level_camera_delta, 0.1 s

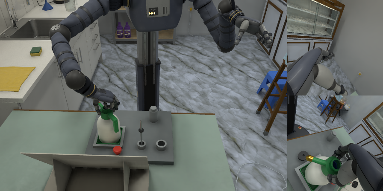R -176 700 846, -1 100 0, 92 1 40, 46, tips 14 16 124, 25 78 125, 6 76 125, -10 40 61, -21 40 56. L 420 419 911, -17 52 -84, -96 12 27, 96, tips 15 12 123, 21 -106 124, 4 -106 125, -13 -107 122, -28 -104 102. Base. Camera 899, -1 59 81, 100 2 0

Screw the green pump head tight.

R499501500500552499485t504527494i498484498m499485497r500500498l500500499 L500500500 B500500500
